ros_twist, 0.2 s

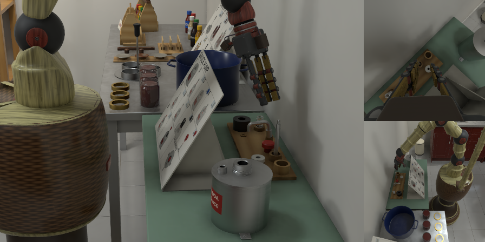R 639 18 1007, 33 -26 -91, -59 -81 2, 32. Camera 462 -1364 1510, -4 92 -39, 100 4 1

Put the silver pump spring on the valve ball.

twist: {linear: {x: 0.027, y: 0.224, z: -0.067}, angular: {x: 0.04, y: -0.02, z: 0.20}}
gripper: {position: 0.032}
